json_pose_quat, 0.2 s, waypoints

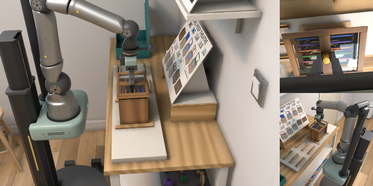R 379 -106 198, 0 0 -100, 1 -100 0, 21. Camera 374 -1285 871, 3 85 -53, 100 -5 -3
{"arm": {"position": [0.379, -0.106, 0.198], "rotation": [0.000, -1.000, -0.005, 0.002], "gripper": 0.021}}

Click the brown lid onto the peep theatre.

{"arm": {"position": [0.378, -0.106, 0.197], "gripper": 0.000}}
